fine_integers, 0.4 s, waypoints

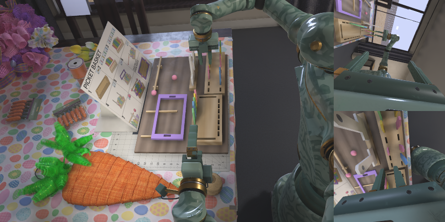R 487 -345 162, 0 0 -100, -100 0 0, 24. L 484 159 304, 0 -100 0, 1 0 100, 110. Base. Camera 390 654 1011, 20 -64 -74, -98 -11 -16
48662,-34458,16219,22248,-22179,-61,2440,48414,15946,30408,15720,75,-137,11000,0,0,0

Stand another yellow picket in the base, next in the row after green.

48234,-44876,15410,22199,-22158,-25,2440,48416,15955,30407,15721,74,-137,11000,-5,2,-1
